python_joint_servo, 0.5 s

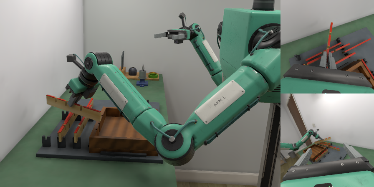R joints -16 30 65 134 -64 78 -30, 351 -429 324, 74 66 -7, 66 -75 -5, 110. L joints 48 17 -40 94 -141 82 9, 709 48 133, 50 -36 -79, -59 -81 0, 6. Torso joints 658. Base. Camera 476 1137 510, -1 -96 -29, -100 0 4
right.servo_j([-0.278, 0.519, 1.131, 2.332, -1.120, 1.366, -0.529])
right.gripper.move(0.110)
left.servo_j([0.832, 0.293, -0.693, 1.647, -2.460, 1.429, 0.163])
left.gripper.move(0.006)
torso.move(0.658)
base.move(0.000, 0.000, 0.000)

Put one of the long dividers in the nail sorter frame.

right.servo_j([-0.277, 0.521, 1.131, 2.333, -1.120, 1.365, -0.526])
left.servo_j([0.838, 0.293, -0.808, 1.765, -2.699, 1.563, 0.641])
left.gripper.move(0.000)
